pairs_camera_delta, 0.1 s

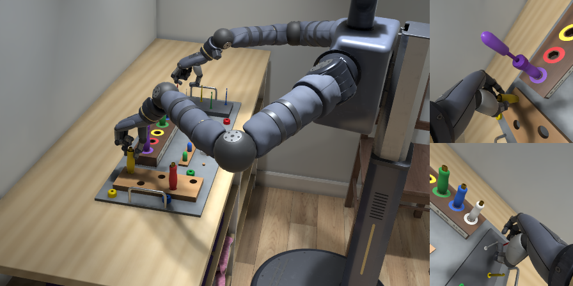R -107 -207 1861, -17 85 49, -98 -15 -9, 12, tips 17 28 106, 17 66 108, 6 44 74, -10 40 66, -21 39 59. L -241 28 1461, -13 94 32, 89 25 -37, 8, tips 15 -29 124, 15 -61 125, 6 -44 74, -10 -40 65, -21 -39 59. Base. Camera 854, 5 -87 -50

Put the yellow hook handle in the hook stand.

R: grip=+1 thumb thumb_x=+0 thumb_y=-1 thumb_z=+1 index index_x=+0 index_y=+1 index_z=+0 middle middle_x=+0 middle_y=+0 middle_z=+0 little little_x=+0 little_y=+0 little_z=+0 | L: position x=+0 y=-2 z=-1 rotation rx=+0.0 ry=-0.1 rz=-0.1 grip=-8 thumb thumb_x=+2 thumb_y=-19 thumb_z=-6 index index_x=+3 index_y=+19 index_z=-7 middle middle_x=+0 middle_y=+0 middle_z=-2 ring ring_x=+0 ring_y=+0 ring_z=-3 little little_x=+1 little_y=+0 little_z=-3 | base forward=+0 left=+0 turn_left=+0.0
